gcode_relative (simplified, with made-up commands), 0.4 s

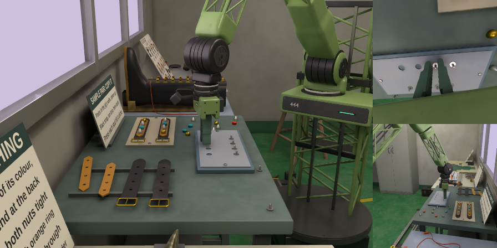R 826 -43 814, 0 0 -100, -66 -75 0, 14. Base. Camera 1618 528 1181, -74 -60 -30, -63 78 0

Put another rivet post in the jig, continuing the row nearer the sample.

G91 G1 X15.0 Y23.0 Z27.2
